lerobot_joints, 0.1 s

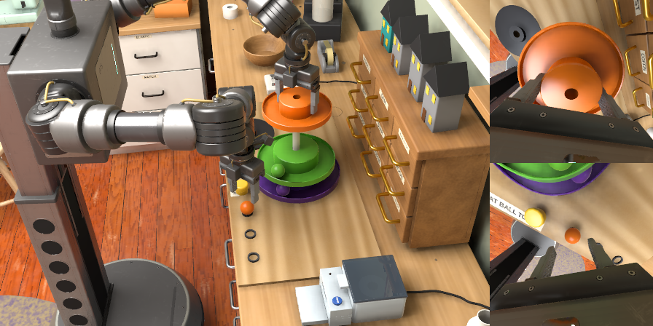R joints 102 21 -115 114 -67 1 131, 475 -154 946, 0 0 -100, 77 -64 0, 62. L joints 115 -6 -123 63 -69 38 -147, 626 39 1089, 0 1 -100, 81 -58 -1, 95. Torso joints 781. Base. Camera 528 -1305 2020, -3 76 -65, 100 -1 -5
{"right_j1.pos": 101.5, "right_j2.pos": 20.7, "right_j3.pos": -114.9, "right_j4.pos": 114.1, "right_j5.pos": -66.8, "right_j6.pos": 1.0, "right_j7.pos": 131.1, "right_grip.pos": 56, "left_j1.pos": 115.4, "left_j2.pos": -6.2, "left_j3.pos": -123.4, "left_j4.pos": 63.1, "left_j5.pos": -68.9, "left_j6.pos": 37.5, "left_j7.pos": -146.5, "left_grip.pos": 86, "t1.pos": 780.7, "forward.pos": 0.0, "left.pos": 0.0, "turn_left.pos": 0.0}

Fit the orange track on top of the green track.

{"right_j1.pos": 101.6, "right_j2.pos": 20.5, "right_j3.pos": -114.8, "right_j4.pos": 113.9, "right_j5.pos": -66.8, "right_j6.pos": 1.2, "right_j7.pos": 131.1, "right_grip.pos": 56, "left_j1.pos": 114.6, "left_j2.pos": -10.4, "left_j3.pos": -124.3, "left_j4.pos": 59.6, "left_j5.pos": -67.7, "left_j6.pos": 39.5, "left_j7.pos": -148.6, "left_grip.pos": 81, "t1.pos": 780.7, "forward.pos": -0.1, "left.pos": 0.0, "turn_left.pos": 0.0}
